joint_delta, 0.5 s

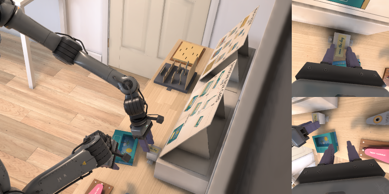R joints 23 35 -38 103 -62 -44 -51, 488 -133 111, 37 31 -88, -27 -87 -42, 40. L joints 50 1 -57 44 -46 -41 -118, 631 -15 55, 32 -19 -93, -51 -86 0, 36. Torso joints 606. Base. Camera 389 -996 1220, 16 73 -66, 99 -13 9

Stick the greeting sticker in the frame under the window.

L500500500500500500500484 B500500500
